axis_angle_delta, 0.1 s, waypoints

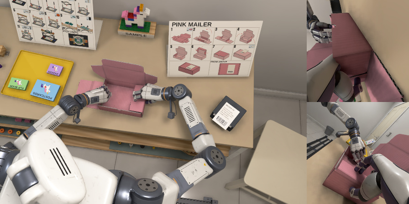R 509 -92 66, -1 44 -90, -3 90 44, 43, tips 15 18 124, 24 76 125, 7 76 125, -10 40 66, -22 39 60. L 540 107 23, 81 6 -59, -8 100 -1, 0, tips 15 -36 106, 20 -50 107, 6 -46 60, -10 -43 56, -22 -42 51. Base. Camera 48 -254 1330, 34 8 -94, 23 -97 0

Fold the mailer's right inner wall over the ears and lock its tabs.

right position: 0.3 0.4 -1.0; rotation: -1.00 0.01 -0.05 10.7; gripper: 4.3; thumb: 0.0 0.0 0.0; index: 0.0 0.0 0.0; middle: 0.0 -0.1 0.0; ring: 0.0 0.0 0.0; little: 0.0 0.0 0.0
left position: 0.1 0.3 -1.9; rotation: 0.96 0.09 -0.27 0.5; thumb: 0.6 -2.1 -1.3; index: 0.4 1.6 -1.2; middle: 0.0 0.1 0.2; ring: 0.0 0.1 0.0; little: 0.1 0.0 0.0
base: 0.0 0.1 0.0
